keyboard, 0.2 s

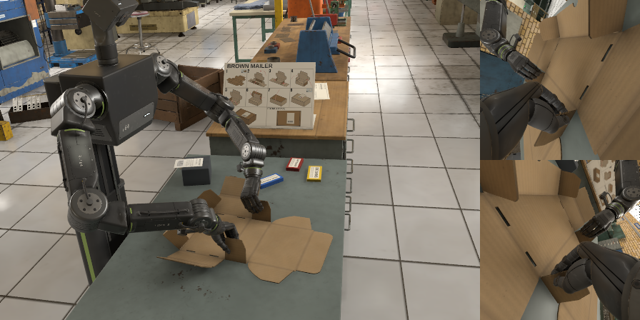R -94 866 1193, 29 95 -13, 27 4 96, 0, tips 7 31 104, 18 41 105, 4 41 105, -10 41 103, -25 42 93. L -5 865 1406, 29 95 -15, 51 -2 86, 0, tips 13 -31 104, 18 -42 104, 3 -40 104, -10 -36 101, -24 -39 92. Base. Camera 900, -3 43 90, 100 6 0

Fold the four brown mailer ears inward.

R> d14 r1 s3 L> d14 r2 s5
